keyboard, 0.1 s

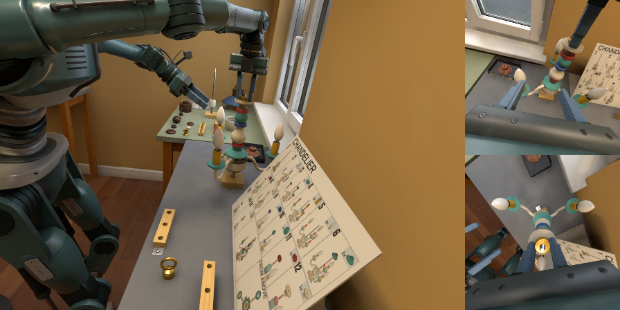R 58 160 793, 0 100 -1, 97 0 -25, 28. L -71 207 846, 83 56 2, 2 1 -100, 69. Base. Camera 483, 5 42 91, 99 -12 0

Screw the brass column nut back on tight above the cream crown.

R> x28
